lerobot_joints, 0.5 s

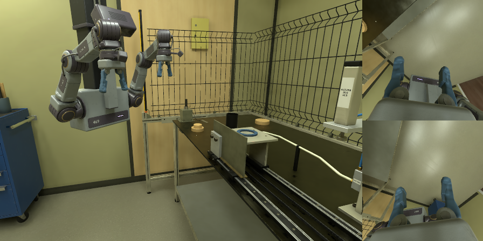R joints 151 -2 -3 49 18 -102 -20, 450 -239 1241, 0 0 -100, 0 -100 0, 72. L joints 161 3 19 59 -32 -107 49, 377 132 1280, 0 0 -100, 0 -100 0, 72. Torso joints 450. Base. Camera 1000 -662 1294, -54 81 -25, 83 55 -1
{"right_j1.pos": 150.6, "right_j2.pos": -2.3, "right_j3.pos": -3.5, "right_j4.pos": 48.9, "right_j5.pos": 18.2, "right_j6.pos": -102.3, "right_j7.pos": -19.7, "right_grip.pos": 100, "left_j1.pos": 161.3, "left_j2.pos": 3.2, "left_j3.pos": 19.5, "left_j4.pos": 58.8, "left_j5.pos": -32.5, "left_j6.pos": -107.0, "left_j7.pos": 49.0, "left_grip.pos": 100, "t1.pos": 450.2, "forward.pos": 0.0, "left.pos": 0.0, "turn_left.pos": 0.0}

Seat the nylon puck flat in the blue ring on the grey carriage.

{"right_j1.pos": 150.5, "right_j2.pos": -2.4, "right_j3.pos": -3.6, "right_j4.pos": 48.8, "right_j5.pos": 18.1, "right_j6.pos": -102.5, "right_j7.pos": -19.7, "right_grip.pos": 100, "left_j1.pos": 161.4, "left_j2.pos": 3.2, "left_j3.pos": 19.4, "left_j4.pos": 58.9, "left_j5.pos": -32.5, "left_j6.pos": -106.9, "left_j7.pos": 49.0, "left_grip.pos": 100, "t1.pos": 450.2, "forward.pos": -0.9, "left.pos": 2.9, "turn_left.pos": -1.8}
